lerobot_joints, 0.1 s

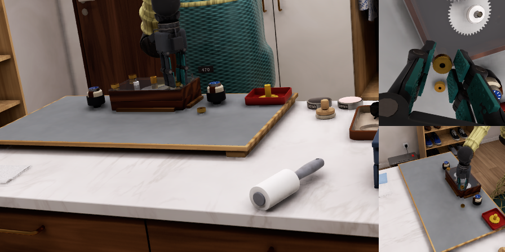R joints 150 -13 17 87 3 -61 155, 766 53 124, 1 0 -100, -70 72 -1, 29. Torso joints 449. Camera 2530 615 540, -91 -28 -29, -25 96 -13
{"j1.pos": 150.1, "j2.pos": -13.1, "j3.pos": 16.7, "j4.pos": 86.8, "j5.pos": 2.5, "j6.pos": -60.5, "j7.pos": 155.4, "grip.pos": 26, "t1.pos": 449.4}

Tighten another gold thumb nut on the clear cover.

{"j1.pos": 149.9, "j2.pos": -12.4, "j3.pos": 17.5, "j4.pos": 86.6, "j5.pos": 1.3, "j6.pos": -60.7, "j7.pos": 155.9, "grip.pos": 32, "t1.pos": 449.1}
